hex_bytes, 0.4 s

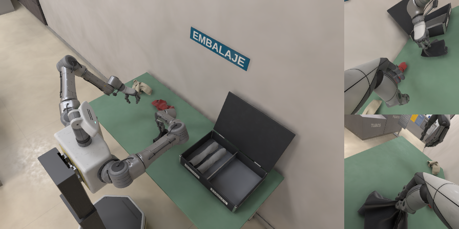R -48 1502 1191, 11 99 -13, -67 17 72, 0, tips 16 39 135, 25 53 135, 7 58 137, -11 51 132. L -274 1406 1385, 7 100 1, -99 7 -9, 42, tips 14 -22 134, 25 -80 136, 6 -80 135, -11 -80 131. Base. Camera 1603, 2 75 67, 100 -2 0

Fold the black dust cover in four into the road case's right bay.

80A9E59049A180E7FCFFF8008008008008008008008008008008008007928677FA7C97F7820993800800800800800800800800800800800800800800800
